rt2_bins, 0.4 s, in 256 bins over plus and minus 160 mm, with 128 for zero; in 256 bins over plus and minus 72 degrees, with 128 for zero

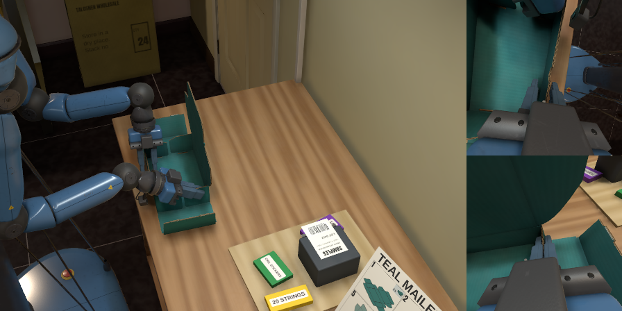R 495 -200 52, 84 -14 -53, -16 -99 0, 6. L 401 -34 44, -12 -33 -94, -98 17 7, 26. Base. Camera 105 -1341 1331, 29 66 -69, 91 -42 -2

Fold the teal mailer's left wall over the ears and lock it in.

0 128 128 128 128 128 128 242 129 129 151 125 108 133 184 128 128 128
